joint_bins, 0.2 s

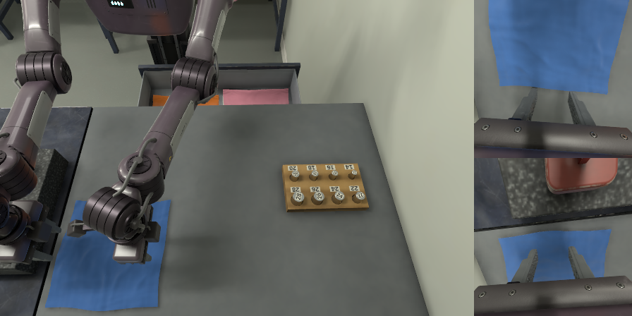R joints 60 -8 -9 42 16 -102 83, 693 -123 981, 0 0 -100, -100 -5 0, 50. L joints 58 -11 -3 45 -12 -103 -65, 682 90 981, 0 0 -100, -100 -5 0, 50. Torso joints 767. Base. Camera 819 290 1626, -49 -2 -87, -5 100 1

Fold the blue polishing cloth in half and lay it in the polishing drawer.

127 128 128 127 128 130 128 115 127 128 128 127 128 130 128 116 128 128 128 128
